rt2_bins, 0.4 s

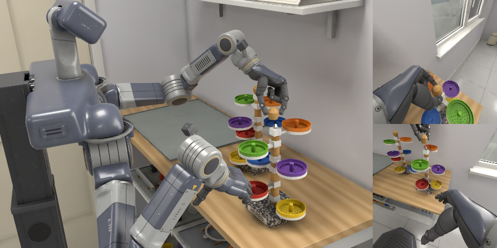R 322 -293 1072, -13 48 -87, 99 12 -8, 96, tips 15 -12 123, 21 106 124, 4 106 125, -13 107 122, -28 104 102. L 566 -118 1194, -19 -43 -88, -92 39 0, 16, tips 15 -24 124, 15 -66 126, 7 -45 63, -10 -43 56, -22 -42 51. Base. Camera 0 -1142 1631, 26 89 -37, 95 -31 -7

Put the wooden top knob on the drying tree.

0 128 128 128 128 128 128 0 128 128 128 128 128 128 128 128 128 128 128 128 128 128 128 128 122 127 129 129 127 251 128 128 128 128 128 128 128 128 128 128 128 128 128 128 128 128 128 128
